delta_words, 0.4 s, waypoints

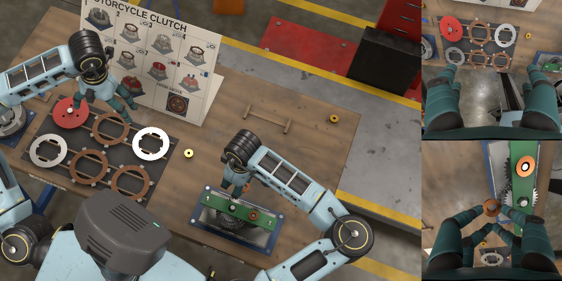R 88 1359 548, 0 100 2, -53 2 -85, 24, tips 18 -20 131, 19 21 131, -19 7 131, -19 -4 131. L -242 1158 665, 0 100 0, 96 0 -29, 112, tips 19 66 131, 19 -66 131, -19 -66 131, -19 66 131. Base. Camera 1466, 1 90 44, 100 -1 0

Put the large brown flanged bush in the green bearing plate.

R left 31 up 8 near 53 tipnear 1 ccw 9 close 15t500508497i500487496m500488495r500513494 L right 0 tipaway 0 B500500500
